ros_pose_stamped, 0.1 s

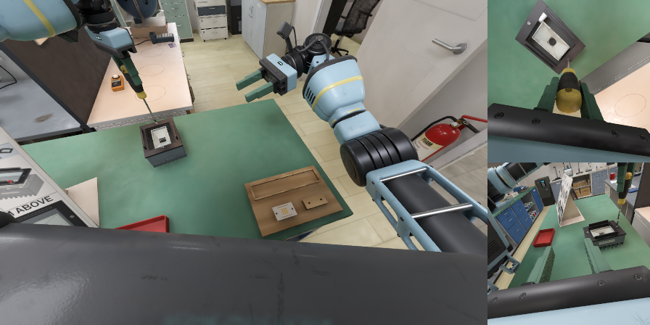R 565 27 247, -45 85 -26, 88 47 0, 50. L 628 369 237, -1 0 -100, 51 86 -1, 33. Base. Head 4 55. Camera 162 4 489, 58 4 -82, 6 -100 0
right_pose: {position: {x: 0.5654, y: 0.0265, z: 0.2471}, orientation: {x: -0.408, y: -0.679, z: -0.316, w: 0.522}}
right_gripper: {position: 0.0500}
left_pose: {position: {x: 0.6277, y: 0.3689, z: 0.2365}, orientation: {x: -0.266, y: -0.964, z: 0.002, w: 0.004}}
left_gripper: {position: 0.0331}
base: {forward: 0.0000, left: 0.0000, turn_left: 0.000}
head: {pan: 0.065, tilt: 0.956}

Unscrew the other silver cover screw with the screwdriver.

right_pose: {position: {x: 0.5659, y: 0.0268, z: 0.2468}, orientation: {x: -0.407, y: -0.680, z: -0.316, w: 0.522}}
left_pose: {position: {x: 0.6274, y: 0.3714, z: 0.2600}, orientation: {x: -0.270, y: -0.963, z: 0.002, w: -0.003}}
left_gripper: {position: 0.0002}
head: {pan: 0.063, tilt: 0.954}
